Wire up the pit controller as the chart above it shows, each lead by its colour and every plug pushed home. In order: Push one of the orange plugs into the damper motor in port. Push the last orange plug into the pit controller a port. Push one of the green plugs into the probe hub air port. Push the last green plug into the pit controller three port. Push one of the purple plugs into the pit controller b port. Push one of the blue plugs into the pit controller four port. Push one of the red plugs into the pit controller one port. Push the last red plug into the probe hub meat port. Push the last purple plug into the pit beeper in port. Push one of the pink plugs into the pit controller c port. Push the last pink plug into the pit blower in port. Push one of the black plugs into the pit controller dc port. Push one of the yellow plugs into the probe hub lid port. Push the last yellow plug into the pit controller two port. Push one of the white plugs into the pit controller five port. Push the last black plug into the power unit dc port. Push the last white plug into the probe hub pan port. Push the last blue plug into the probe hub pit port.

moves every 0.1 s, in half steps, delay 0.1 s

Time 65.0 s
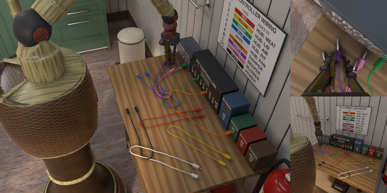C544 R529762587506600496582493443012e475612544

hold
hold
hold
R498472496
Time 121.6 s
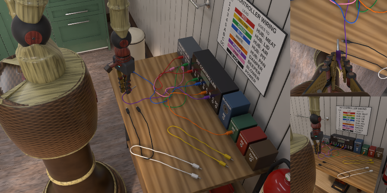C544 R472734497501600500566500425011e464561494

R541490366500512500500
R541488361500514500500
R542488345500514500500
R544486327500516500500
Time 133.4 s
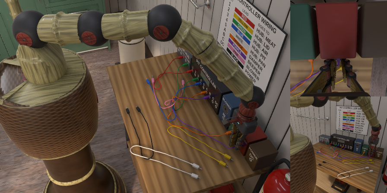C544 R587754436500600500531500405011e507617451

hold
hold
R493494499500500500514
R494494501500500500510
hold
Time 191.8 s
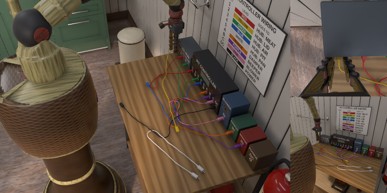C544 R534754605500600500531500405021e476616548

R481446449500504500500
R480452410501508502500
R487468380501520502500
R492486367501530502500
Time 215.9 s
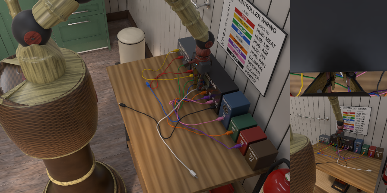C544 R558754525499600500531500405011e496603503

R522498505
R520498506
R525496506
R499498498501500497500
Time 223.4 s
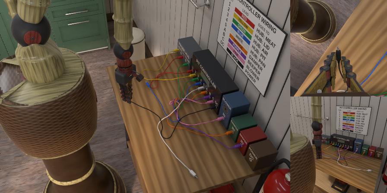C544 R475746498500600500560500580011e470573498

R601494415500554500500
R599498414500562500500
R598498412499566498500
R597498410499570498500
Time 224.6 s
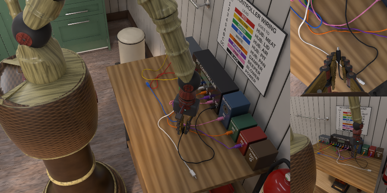C544 R535744447499600501589501454011e487581456

R596496417499568498500
R596496417499562498500
R598496416497558499500
R599500420497552499500
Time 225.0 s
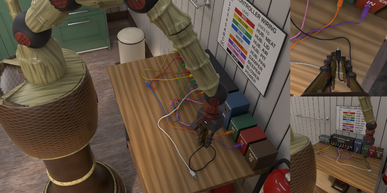C544 R555744430499600501560501420011e492591447

R600504426498546496500
R597514443498536496500
R590522462498526496500
R575530486498514496500
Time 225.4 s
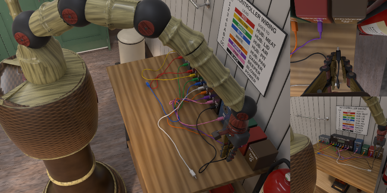C544 R576747416499600501533501406011e498606440

R557532504
R537526513
R521516512
R510506506
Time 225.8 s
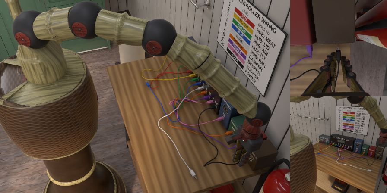C544 R587753416500600500529500404011e503623440

hold
R496498502500500500500
hold
R497496504
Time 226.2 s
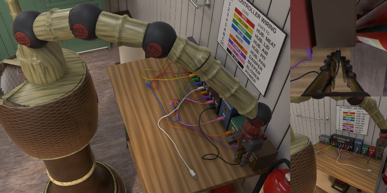C544 R588754417500600500529500404011e503625440

hold
hold
hold
R495494503
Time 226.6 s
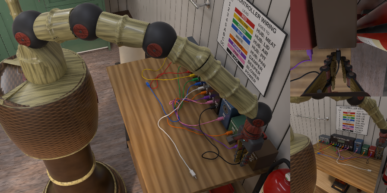C544 R588754417500600500529500404011e504625441

R494494505
R495494504
hold
hold
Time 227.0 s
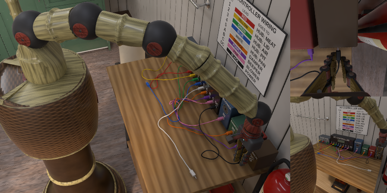C544 R588754417500600500529500404011e503625441

hold
R499494503
R504494503500498500500
R508496503
R508498503500498500500
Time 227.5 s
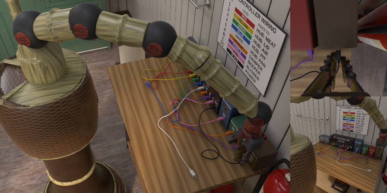C544 R588754417500600500530500405011e504625441

R509496505
R509494505
R509494505
R512494506
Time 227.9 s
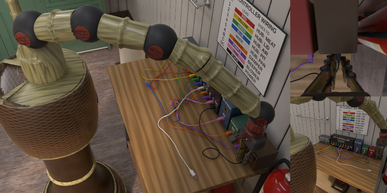C544 R590754418500600500530500405011e504628441

R512494507
R514494507
R517496508
R519496508
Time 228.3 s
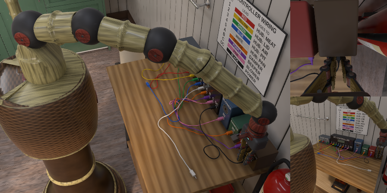C544 R592754418499600500530501405011e505631442

R519496507
R524496509
R498496501500500496500
hold
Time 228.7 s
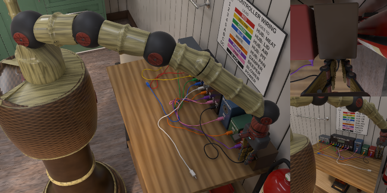C544 R593754418497600500531501405011e505636442

hold
hold
hold
hold
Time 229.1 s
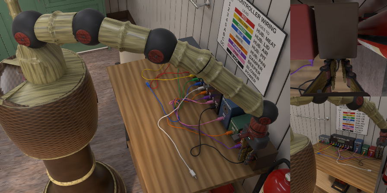C544 R593754418499600500531501405011e505632442

R496496502500500496500
R495496503
hold
hold
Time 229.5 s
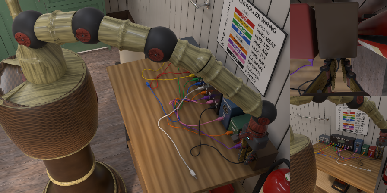C544 R592754418500600500531500405011e505630442

R494494501
hold
hold
R494494501500500500514
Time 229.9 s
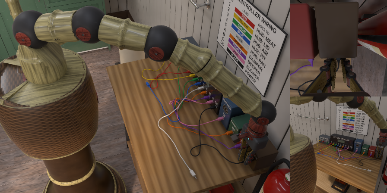C544 R592754418500600500531500405011e505629442

R494494501500500500510
hold
hold
hold
R496496502
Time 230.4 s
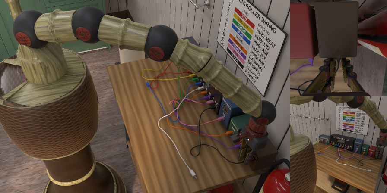C544 R592754418500600500531500405016e504629442

hold
hold
R494486501
R484468499
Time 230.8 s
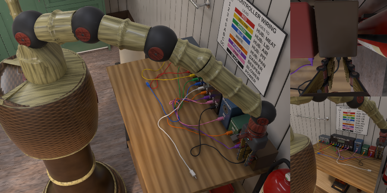C544 R592754418500600500531500405021e505629442

R463452496500502500506
R432448492500508500500
R407458491500526500500
R398474491500552500500
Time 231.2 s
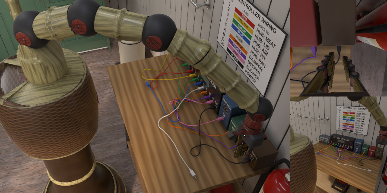C544 R586747417501600500529500404021e502616441

R404490493501570502500
R415496494501576502500
R424498494501578502500
R427496495501578502500
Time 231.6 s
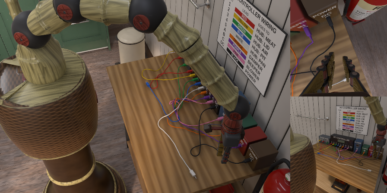C544 R567744415501600500487500401021e495601439

R425496496501576502500
R425498496501576502500
R422506495501574502500
R422514495501568502500
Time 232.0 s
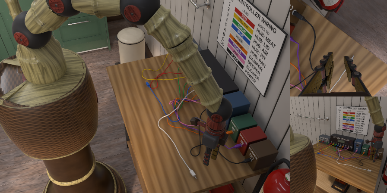C544 R552745414501600500438501422027e490593437

R432526497501552502500
R453538498500534500500
R473542499498518501500
R489536501
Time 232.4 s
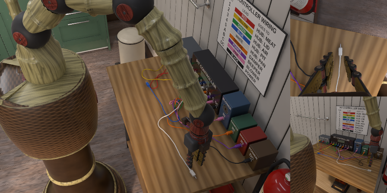C544 R540750413501600501413501450027e487592434

R496520502500502500500
hold
R496496502
hold
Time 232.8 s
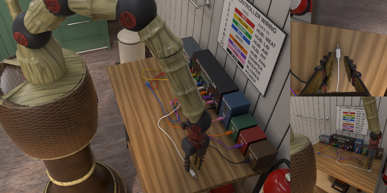C544 R539756413500600500411500454027e488596433

hold
hold
hold
R498498501
hold
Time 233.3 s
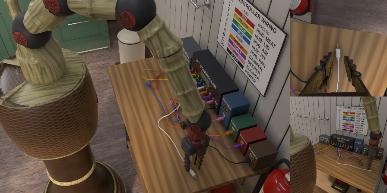C544 R539756413500600500412500453027e488596433

hold
R498496501
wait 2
R499508503
R500520504
R498524505
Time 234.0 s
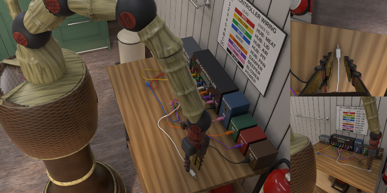C544 R539756413500600500412500453027e488597433

R499518503
R496514502
R496512502500502500472
R498504501
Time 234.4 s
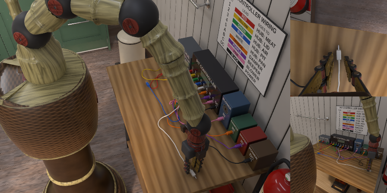C544 R539761413500600500412500453027e490601433

hold
hold
hold
hold
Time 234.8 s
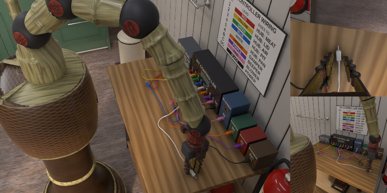C544 R539762413500600500411500454022e490602433

hold
hold
hold
hold
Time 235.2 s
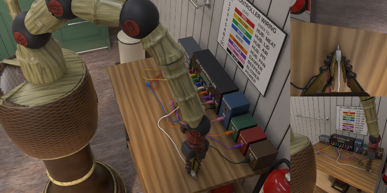C544 R539762413500600500411500454012e490602433

R498492501
R498474501
R498452505500498500500
R497424521500494500500
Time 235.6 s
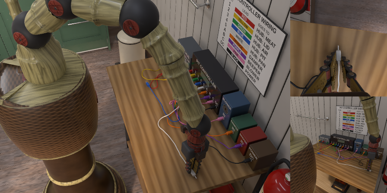C544 R539761413500600500411500454011e490601433

R492414548500490500500
R491426584500484500500
R486456615501478502500
R485482631501474502500
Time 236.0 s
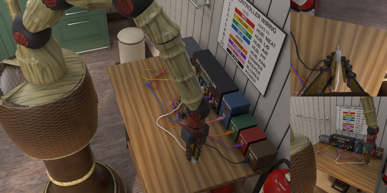C544 R538746422501600500414501448011e486587440

R486494635501472502500
R486498635501468502500
R485498633502466499500
R484496634502464499500
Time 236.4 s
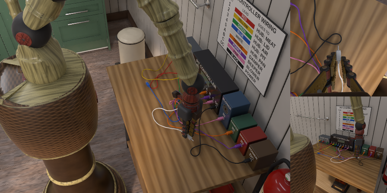C544 R536745448500600499426499433011e487583456

R485496636502462499500
R485498636503462501500
R486498635503460501500
R486498635503460501500
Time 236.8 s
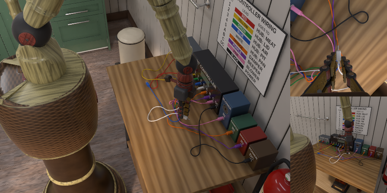C544 R533744475501600499445500416011e486581474

R486498635502458499500
R484498634502460499500
R485498633503460501500
R486498635501460502500
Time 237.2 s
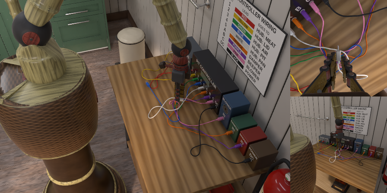C544 R531744502501600499471499404011e484581491

R488498634501460502500
R487498632502462499500
R487498632504466500500
R487496632503468501500
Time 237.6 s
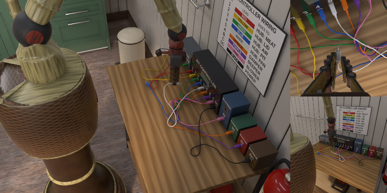C544 R528744529500600499498499400011e481583508

R487496632503470501500
R491498630502472499500
R495504629502476499500
R509512617502480499500
